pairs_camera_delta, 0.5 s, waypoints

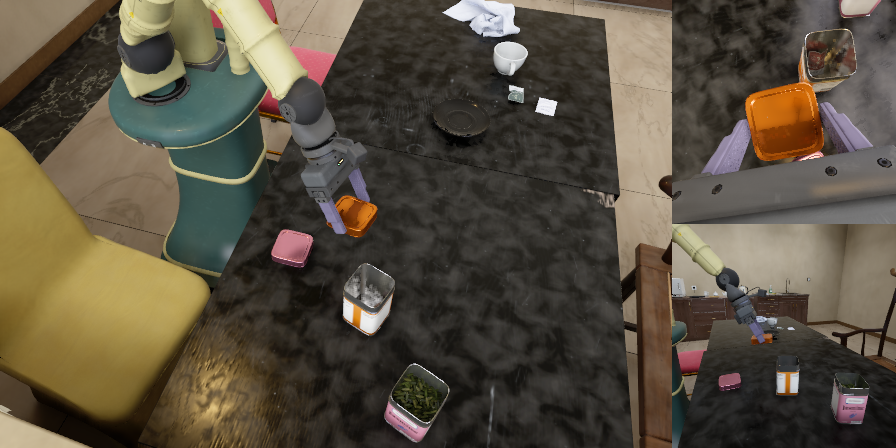R 28 -23 887, 37 78 51, -50 63 -59, 81. Camera 1625, 0 -60 -80

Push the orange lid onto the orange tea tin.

position x=+27 y=+84 z=-53 rotation rx=-2.4 ry=+3.6 rz=+3.2 grip=-15
